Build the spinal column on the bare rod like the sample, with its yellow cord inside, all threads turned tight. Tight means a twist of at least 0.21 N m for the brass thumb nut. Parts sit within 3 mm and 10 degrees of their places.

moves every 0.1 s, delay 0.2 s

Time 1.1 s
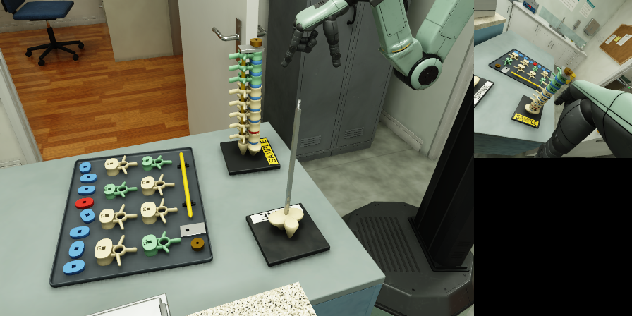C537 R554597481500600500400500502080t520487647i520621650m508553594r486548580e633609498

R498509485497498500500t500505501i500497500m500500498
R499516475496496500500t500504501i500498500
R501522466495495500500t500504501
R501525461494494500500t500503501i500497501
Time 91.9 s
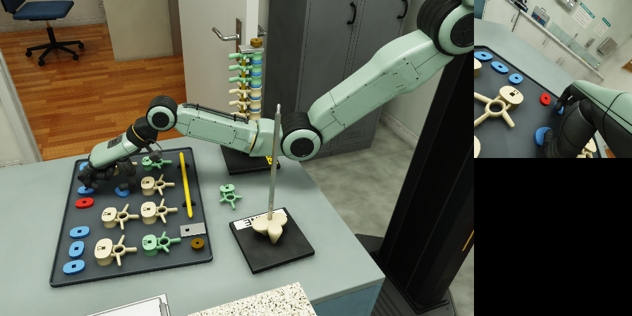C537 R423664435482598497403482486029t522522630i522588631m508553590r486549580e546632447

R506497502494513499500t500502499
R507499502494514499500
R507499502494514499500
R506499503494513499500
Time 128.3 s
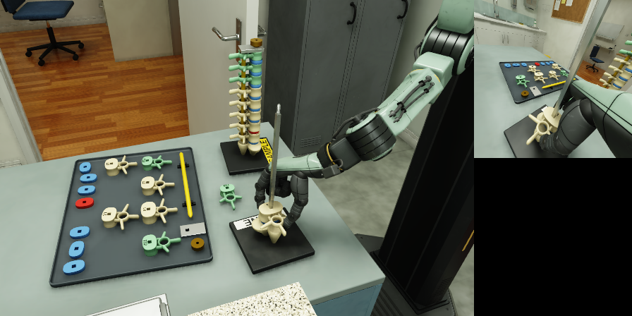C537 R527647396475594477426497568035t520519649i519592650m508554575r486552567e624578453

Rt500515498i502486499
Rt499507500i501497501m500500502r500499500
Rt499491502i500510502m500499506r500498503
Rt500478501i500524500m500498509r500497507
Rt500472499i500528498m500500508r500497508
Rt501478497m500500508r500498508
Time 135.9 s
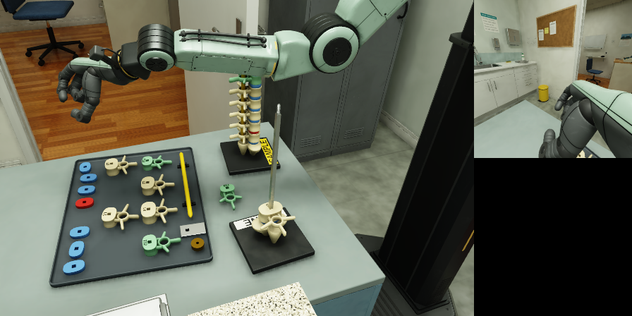C537 R414604428444578473439483577029t522523628i522590630m508552590r486548580e553570437

R500519500e500519500
R500519500e500519500
R500518500e500519500
R500518500e500519500
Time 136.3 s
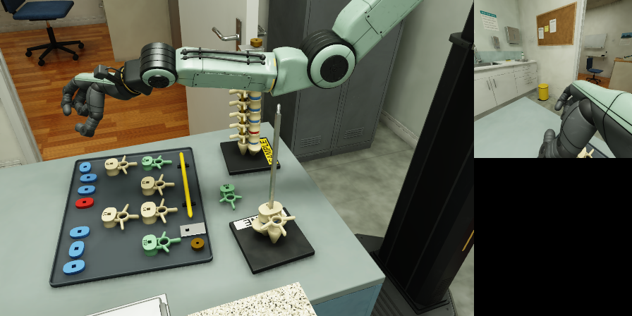C537 R414614428444578473439483577029t522523628i522590630m508552590r486548580e552580437

R500518500e500519500
R500520500e500519500
R500520500e500519500
R500519500e500519500
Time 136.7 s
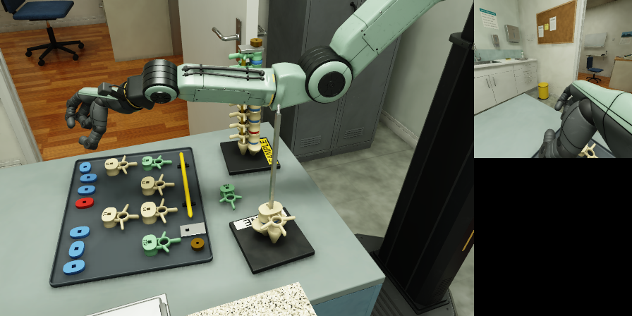C537 R414622429444578473439483577029t522523628i522590630m508552590r486548580e552589437

R500518500e500520500
R500519500e500520500
R500519500e500520500
R500520500e500520500
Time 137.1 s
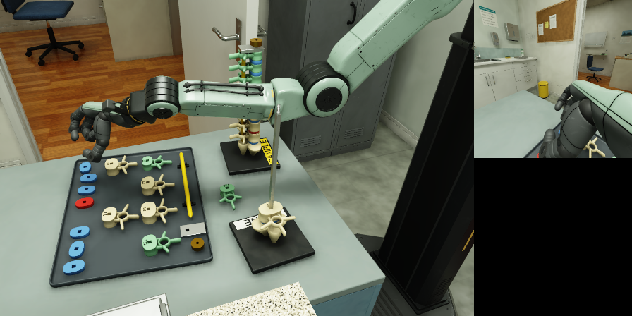C537 R414630429444578473439483577029t522523628i522590630m508552590r486548580e552595437

R501520500e500520500
R501520500e500519500
R500518500e500519500
R500519500e499519500
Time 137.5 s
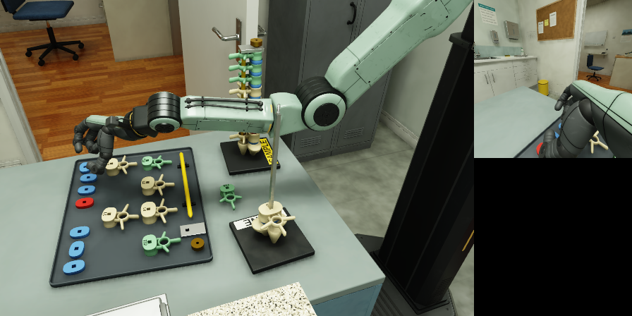C537 R414639429444578473439483577029t522523628i522590630m508552590r486548580e552604437

R500518500e500519500
R500518500e500519500
R500519500e500519500
R500519500e500519500
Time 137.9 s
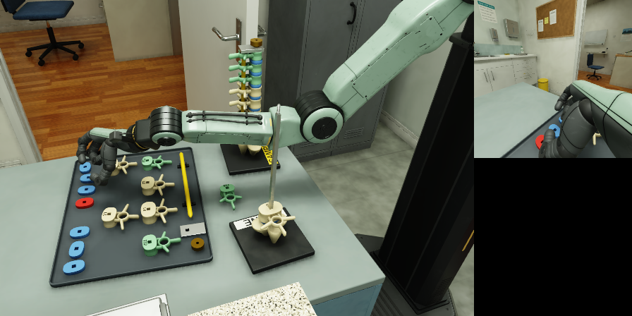C537 R414647429444578473439483577029t522523628i522590630m508552590r486548580e553613437

R500518500e500519500
R500517500e500519500
R500514500e500519500
R500510500e500515500
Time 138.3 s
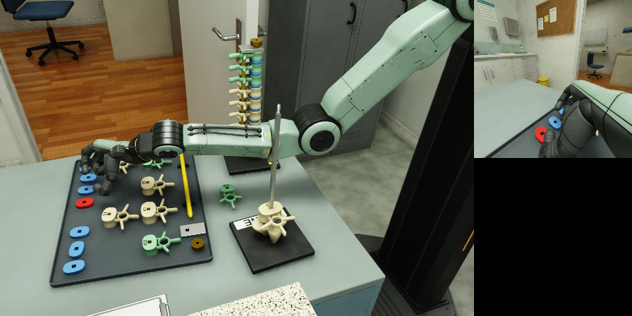C537 R414657429444578473439483577029t522523628i522590630m508552590r486548580e552624437

R500505500e500508500
hold
hold
hold
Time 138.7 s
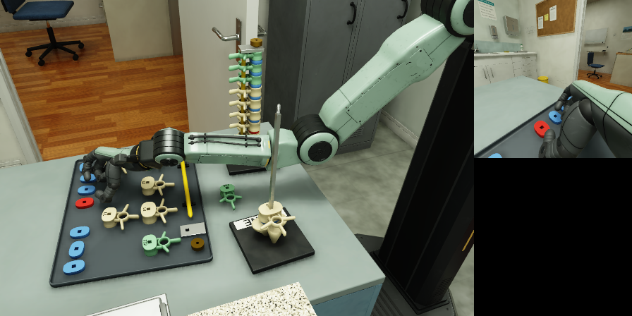C537 R414660429444578473439482577029t522523628i522590630m508552590r486548580e552628437

hold
R490505502
R480508503
R475509504
R477511505
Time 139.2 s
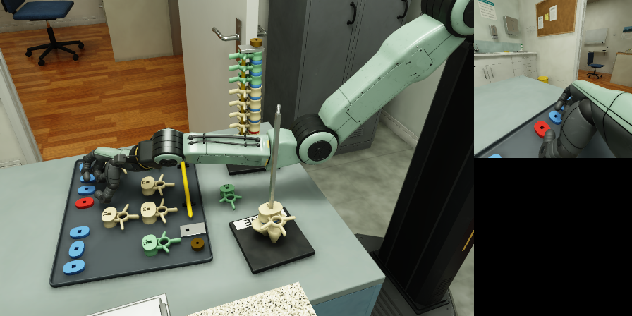C537 R413661429444578473439483577029t522523628i522590630m508552590r486548580e551626437

R486510503
R497509501
R505506503
R510505506
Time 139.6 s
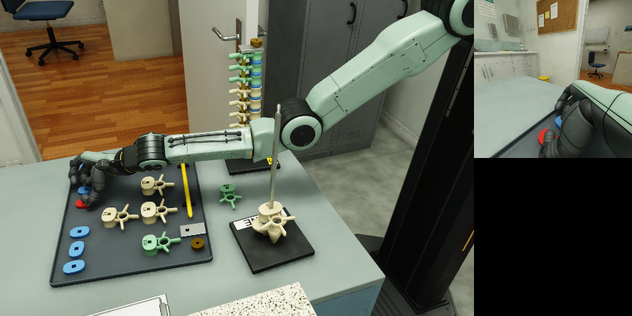C537 R403666430444579473438483577029t522523628i522590630m508552590r486548580e541616437

R512505508t498500501
R514504508t497500501
R514504508
R513503507t496499501
